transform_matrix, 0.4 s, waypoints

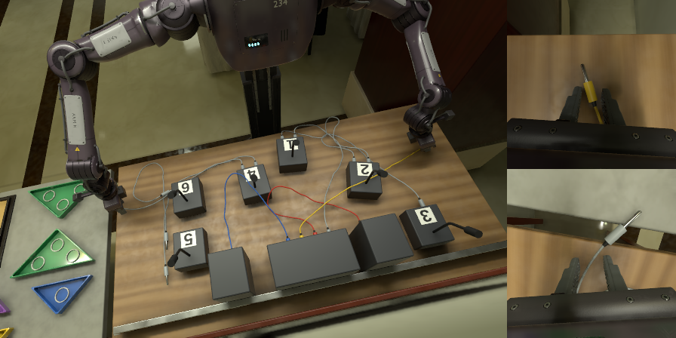R 334 -625 24, 3 -13 -99, -97 -25 0, 34. L 347 538 22, 5 49 -87, 99 -11 0, 28. Base. Camera 803 -125 976, -47 1 -88, 19 98 -9
right matrix: 0.251 -0.967 0.033 0.334 -0.959 -0.253 -0.130 -0.625 0.135 0.001 -0.991 0.024; gripper: 0.034
left matrix: 0.098 0.994 0.052 0.347 0.864 -0.111 0.492 0.538 0.495 -0.003 -0.869 0.022; gripper: 0.028
base: 0.000 0.000 0.000

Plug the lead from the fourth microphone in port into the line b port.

right matrix: 0.251 -0.968 0.030 0.333 -0.960 -0.253 -0.120 -0.626 0.123 0.001 -0.992 0.014
left matrix: 0.094 0.994 0.059 0.346 0.860 -0.111 0.499 0.540 0.502 0.004 -0.865 0.014; gripper: 0.016
